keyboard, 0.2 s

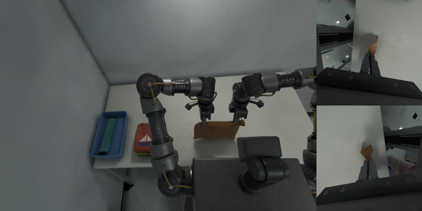R 289 852 434, -1 97 -24, -4 -24 -97, 4. L 125 852 441, -1 97 -24, 4 24 97, 4. Base. Camera 1074, -12 83 55, 99 14 0

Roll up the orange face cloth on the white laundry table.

R> d1 f14 w19 x3 L> d1 f15 w19 x3
